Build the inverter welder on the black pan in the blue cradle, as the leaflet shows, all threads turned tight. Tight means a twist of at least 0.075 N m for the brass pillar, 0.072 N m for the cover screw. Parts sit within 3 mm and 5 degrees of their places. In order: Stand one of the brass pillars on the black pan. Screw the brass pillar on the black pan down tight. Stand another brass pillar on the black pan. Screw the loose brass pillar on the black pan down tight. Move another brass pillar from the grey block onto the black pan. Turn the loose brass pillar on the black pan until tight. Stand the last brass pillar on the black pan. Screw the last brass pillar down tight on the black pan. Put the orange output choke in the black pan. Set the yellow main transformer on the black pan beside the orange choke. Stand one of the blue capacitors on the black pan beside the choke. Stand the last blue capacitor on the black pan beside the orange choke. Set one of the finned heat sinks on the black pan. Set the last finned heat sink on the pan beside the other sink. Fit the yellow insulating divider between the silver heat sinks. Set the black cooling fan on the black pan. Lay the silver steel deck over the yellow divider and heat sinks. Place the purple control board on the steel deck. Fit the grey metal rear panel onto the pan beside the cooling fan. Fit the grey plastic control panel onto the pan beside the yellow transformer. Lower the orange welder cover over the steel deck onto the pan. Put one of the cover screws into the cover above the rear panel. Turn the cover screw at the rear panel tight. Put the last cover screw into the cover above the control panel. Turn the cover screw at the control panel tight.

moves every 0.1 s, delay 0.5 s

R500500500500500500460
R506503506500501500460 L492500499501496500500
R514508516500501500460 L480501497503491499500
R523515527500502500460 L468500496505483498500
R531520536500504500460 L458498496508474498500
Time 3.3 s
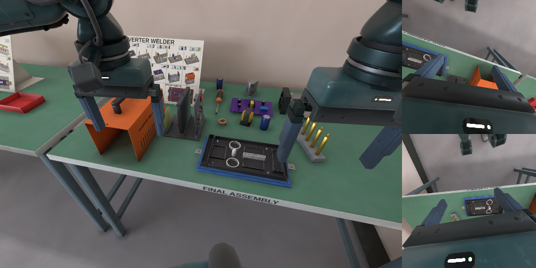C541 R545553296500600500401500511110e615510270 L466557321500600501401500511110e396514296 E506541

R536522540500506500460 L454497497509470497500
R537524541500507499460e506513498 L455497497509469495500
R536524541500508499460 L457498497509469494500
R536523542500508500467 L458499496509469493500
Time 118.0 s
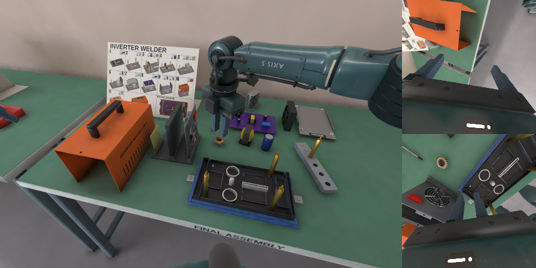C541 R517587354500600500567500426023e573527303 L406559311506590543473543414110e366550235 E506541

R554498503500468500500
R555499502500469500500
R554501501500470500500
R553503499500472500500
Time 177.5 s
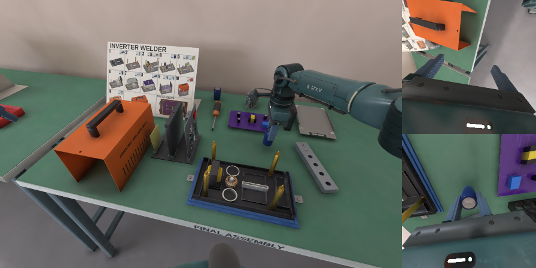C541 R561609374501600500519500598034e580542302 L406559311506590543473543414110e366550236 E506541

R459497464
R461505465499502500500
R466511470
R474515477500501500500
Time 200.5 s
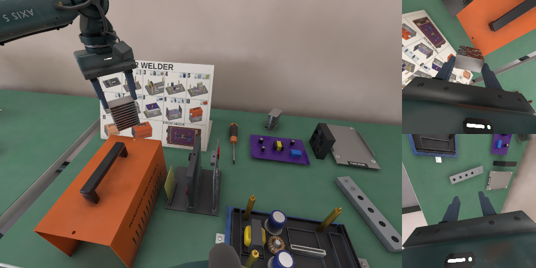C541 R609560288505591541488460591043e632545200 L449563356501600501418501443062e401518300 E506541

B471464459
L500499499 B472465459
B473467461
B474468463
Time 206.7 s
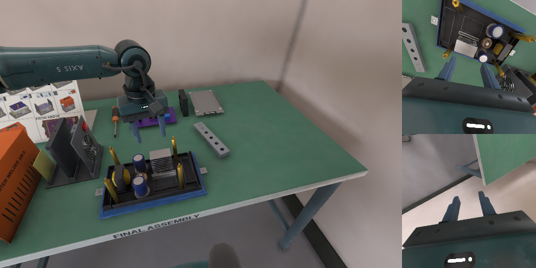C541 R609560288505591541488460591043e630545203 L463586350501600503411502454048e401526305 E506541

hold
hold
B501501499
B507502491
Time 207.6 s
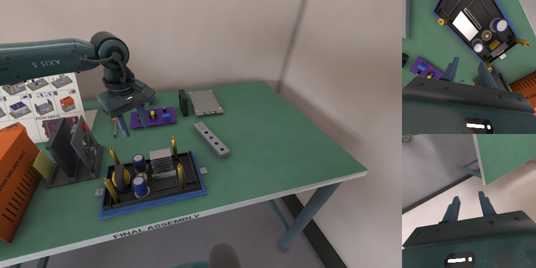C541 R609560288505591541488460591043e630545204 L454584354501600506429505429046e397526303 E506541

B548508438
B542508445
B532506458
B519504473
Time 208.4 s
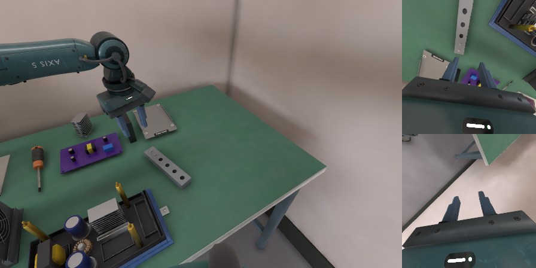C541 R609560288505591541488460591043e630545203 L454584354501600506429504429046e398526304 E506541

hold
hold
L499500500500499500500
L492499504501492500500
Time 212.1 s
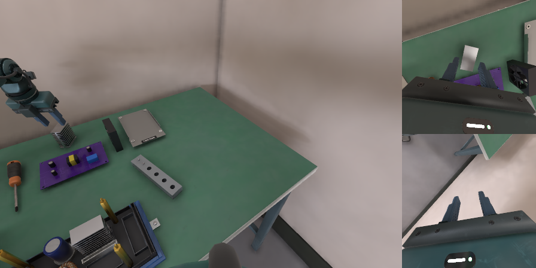C541 R609560288505591541488460591043e630545204 L373602383500596527600499506046e388541295 E506541

hold
L500500500500500500460
L500500500500500500460
L500500500500500500460
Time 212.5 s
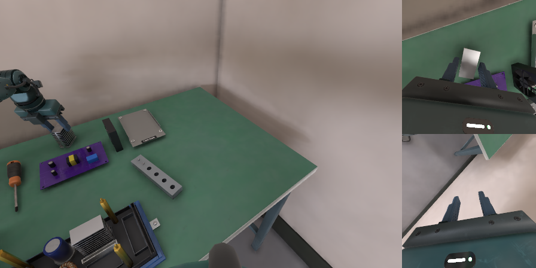C541 R609560288505591541488460591043e630545204 L373608385500596527600499506046e390544297 E506541

L500500500500500500464
hold
hold
hold
hold
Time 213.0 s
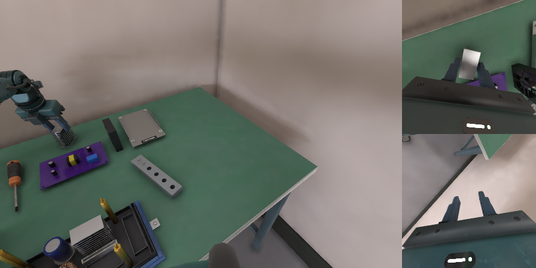C541 R609560288505591541488460591043e630545204 L373608385500596527600499506034e390544298 E506541

L500493500
L500486500
L499484500
L499486500e498490499
L500492500
hold
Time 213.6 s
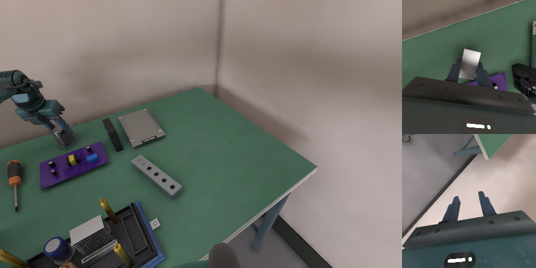C541 R609560288505591541488460591043e630545203 L373607385500596527600498506034e390543297 E506541

hold
L500499500
hold
hold
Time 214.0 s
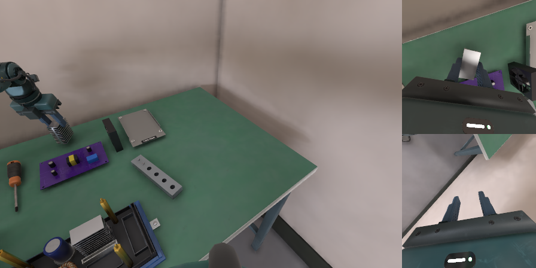C541 R609560288505591541488460591043e630545203 L373602385500596527600499506034e390540297 E506541

hold
L500498499
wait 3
L504490490500504500500
L510480478499509500500
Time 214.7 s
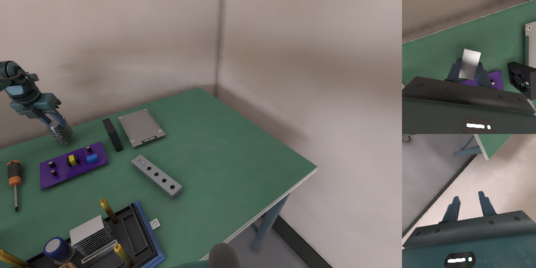C541 R609560288505591541488460591043e630545203 L373602385500596527600498506034e389540297 E506541

L516471466499517500500
L522469458498524500500
L528470453498527500500
L532473452499527500500
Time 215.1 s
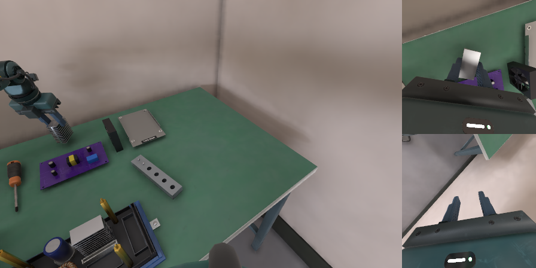C541 R609560288505591541488460591043e630545203 L373600383500596527600499504034e387539294 E506541

L535477452499527500500
L538480453499526499500
L540482455500524499500
L542484455501522499500
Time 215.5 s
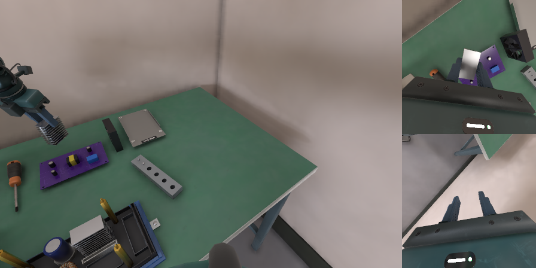C541 R609560288505591541488460591043e630545203 L382588366507597524596500473034e375535277 E506541

L543486456501520499500
L541488458501519498500
L533492467500514498500
L524495478500509499500
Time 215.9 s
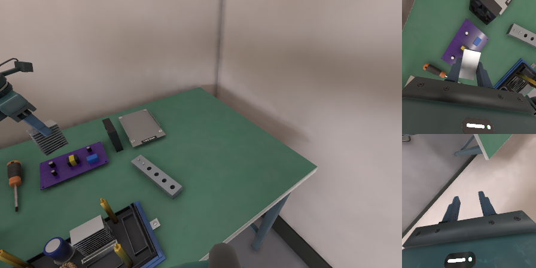C541 R609560288505591541488460591043e630545203 L398579345515597520579500439034e369536263 E506541

L513497489500505499500
L504499496
hold
hold
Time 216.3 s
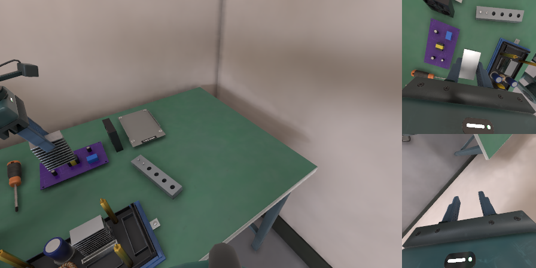C541 R609560288505591541488460591043e630545204 L414574328521596517561501421034e367539255 E506541

hold
hold
B497498500
B492493500
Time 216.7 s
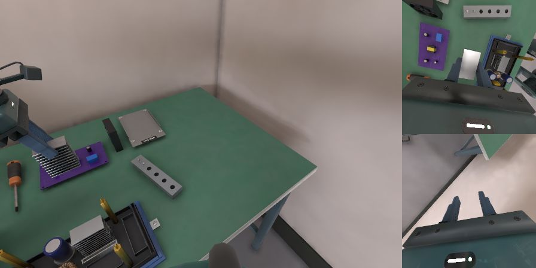C541 R609560288505591541488460591043e630545203 L417574325523596516557500418034e366539254 E506541

B484486500
B475479500
B468473499
B465469499
B463468499
B463468499
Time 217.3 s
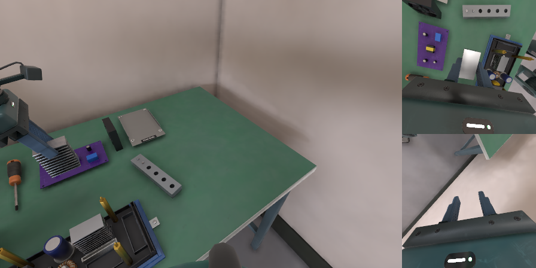C541 R609560288505591541488460591043e631545202 L418574325523596516557500418034e368539252 E506541

B465470499
B470474499
B476480500
B484486500
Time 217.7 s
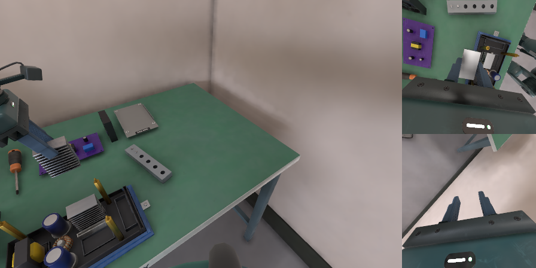C541 R609560288505591541488460591043e632545201 L417574325523596516557500418034e368539252 E506541

B493494500
hold
hold
hold
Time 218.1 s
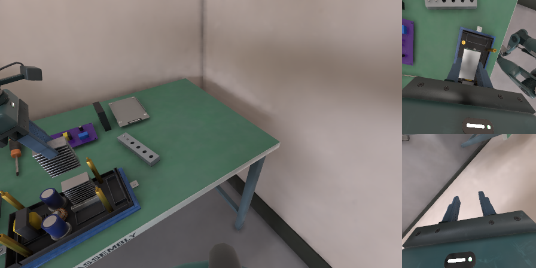C541 R609560288505591541488459591043e631545203 L417574325522596516557501418034e367539253 E506541

hold
hold
hold
L508499492500501500500
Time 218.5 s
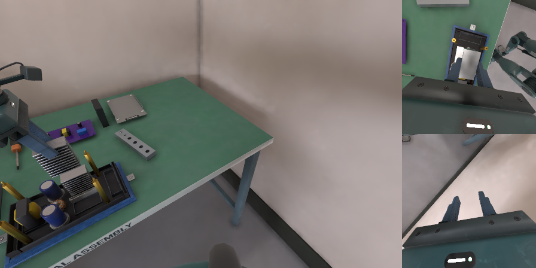C541 R609560288505591541488460591043e630545203 L417574325523596516557500418034e366539254 E506541

L515500485500502500500
L514504486
L509512492
L505526496
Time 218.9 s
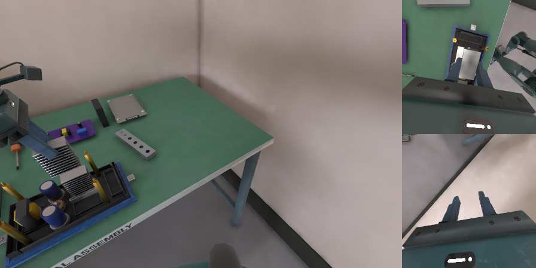C541 R609560288505591541488460591043e630545203 L417574325523596516557500418034e366539254 E506541

L501537498
L499542499
L499542499500500501500
L500533498
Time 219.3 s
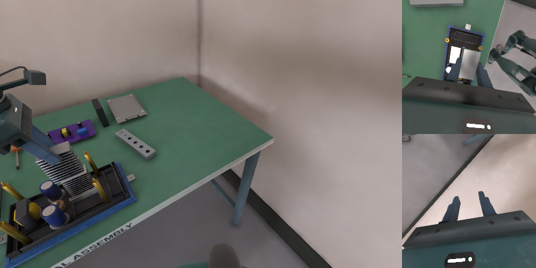C541 R609560288505591541488460591043e630545204 L422575320523596516556501417034e366539252 E506541

L500522499
L500511500
hold
hold
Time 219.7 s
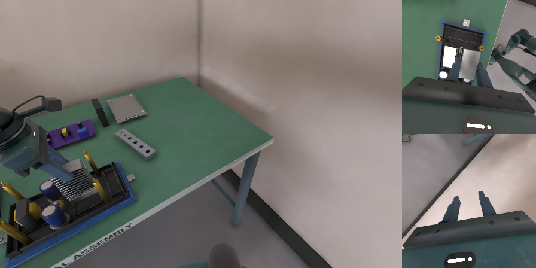C541 R609560288505591541488460591043e630545203 L423589320523596516556500417034e366541251 E506541

hold
hold
hold
hold
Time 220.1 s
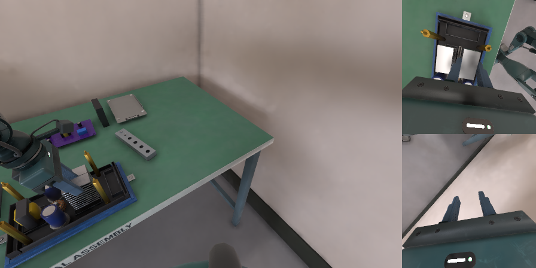C541 R609560288505591541488460591043e630545203 L423601319522596516556501417034e366541251 E506541

L500499501
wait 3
L498504499
L496507498
L497508498
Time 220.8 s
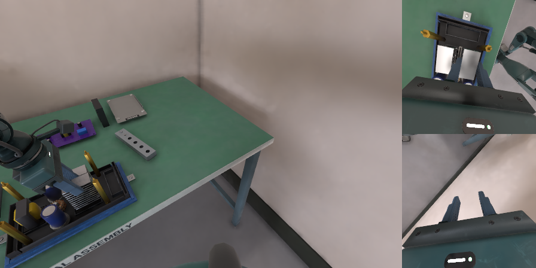C541 R609560288505591541488460591043e630545203 L423600320522596516556501417034e366541251 E506541

L499507499
L500507500
L500507500
hold
hold
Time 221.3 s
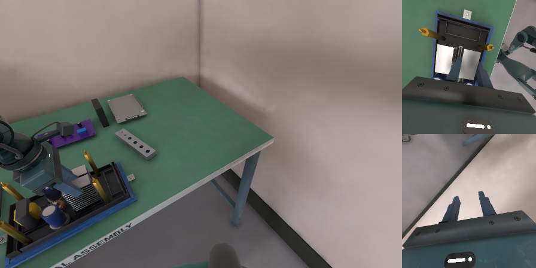C541 R609560288505591541488460591043e630545203 L422603319522596516556501417034e366541250 E506541

hold
L500503500500500501510
L500503500500500501508
hold
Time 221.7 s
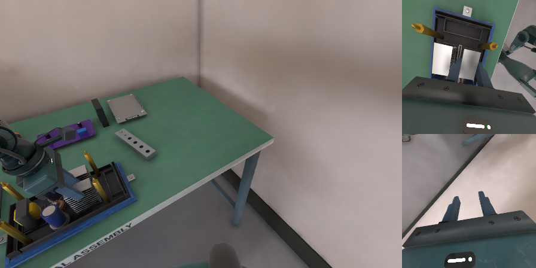C541 R609560288505591541488460591043e630545204 L422605319522596516556501417034e366541251 E506541

hold
L499496500
L499489500
L500483500
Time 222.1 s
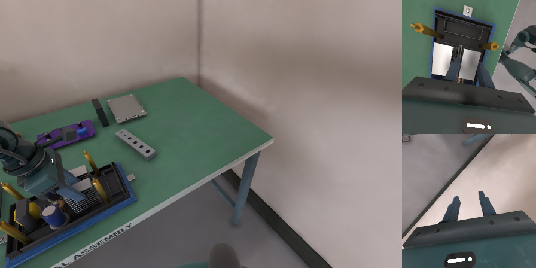C541 R609560288505591541488460591043e630545203 L422606319522596515556501417042e366541251 E506541

L501479500
L500479500
L500482500
L500488500
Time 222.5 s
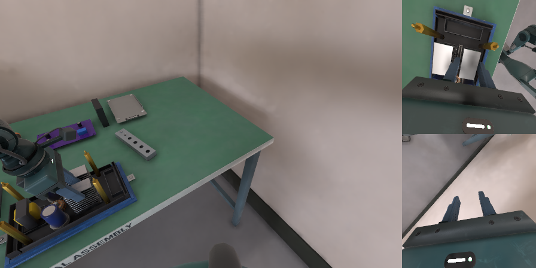C541 R609560288505591541488460591043e630545203 L422604319521596516556501417042e366541250 E506541

L500495500
hold
L500500500
hold
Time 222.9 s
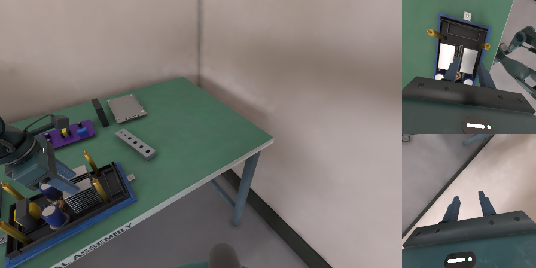C541 R609560288505591541488460591043e630545203 L422595319521596516556501417042e366541250 E506541

L494497498500498499480
L483491494499496499500
L471484490497491500500e500507476
L460478488496486500500e500509474
L453474487494480500500e501509476
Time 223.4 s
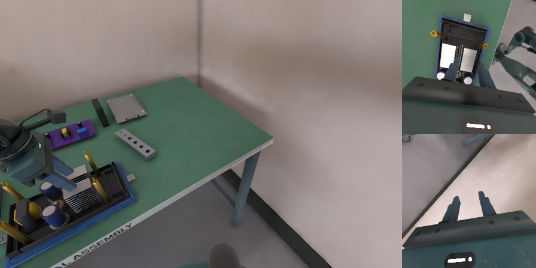C541 R609560288505591541488460591043e630545203 L422594319521596516556501417042e366541250 E506541

L450474487493476500500
L448477487492473501500
L446480487492470501500
L444485488492468502500
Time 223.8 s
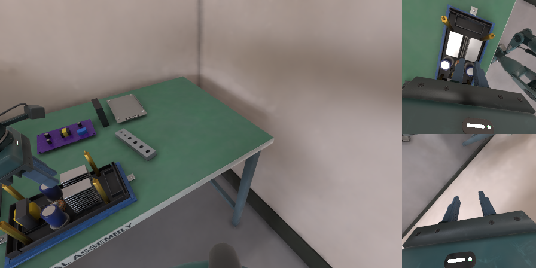C541 R609560288505591541488460591043e630545204 L410587315520597515567498426022e365543240 E506541

L443490488492468502500e501503494
L443495487493468502500e501501494
L442500487494468503500e500493494
L442505486494469503500
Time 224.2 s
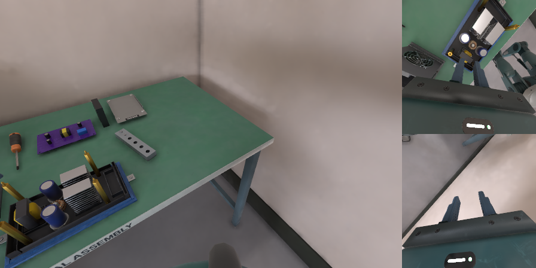C541 R609560288505591541488460591043e630545203 L387577309515598512590491458022e366545232 E506541

L443509486495470503500
L445512487496471504500
L450516488496473504500
L461518491497479504500
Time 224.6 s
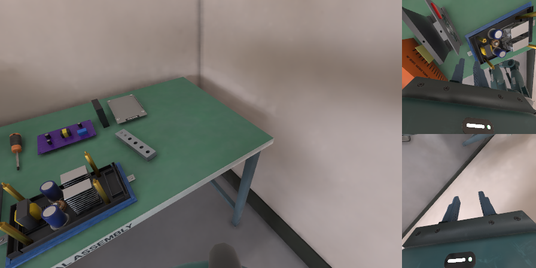C541 R609561288505591541488460591043e630545203 L366574305510599508600490500022e366546230 E506541

L477520495499488503500e500503502
L490522498499495502500
L497523500500498501500
L499518500
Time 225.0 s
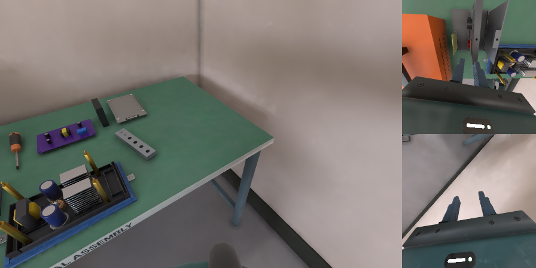C541 R609560288505591541488460591043e630545204 L339579298503600503588496548022e366542229 E506541

L500508500
hold
hold
L501512499499501501500
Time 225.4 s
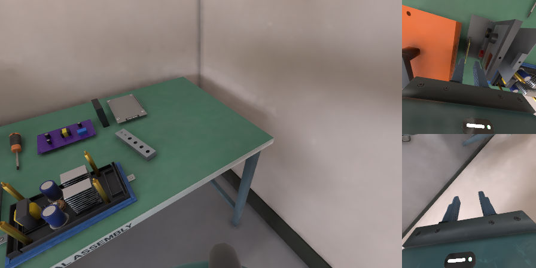C541 R609560288505591541488460591043e630545203 L333589297501600502581498558022e366543229 E506541

L502523499
L501524499
L500519499
L500511500
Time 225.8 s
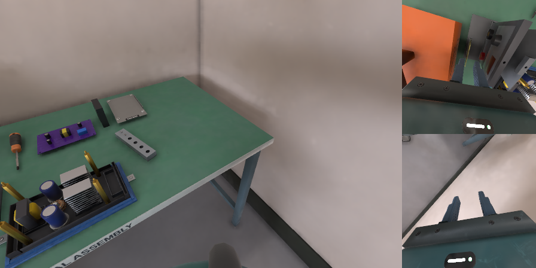C541 R609560288505591541488460591043e630545203 L333591297500600502581498558022e366543229 E506541

hold
hold
L500500500500500500478
hold
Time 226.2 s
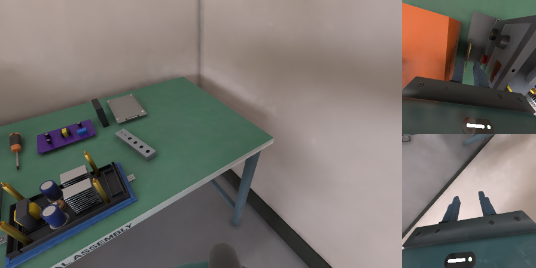C541 R609560288505591541488460591043e630545203 L333600296500600501582500558022e366543228 E506541

hold
hold
hold
hold
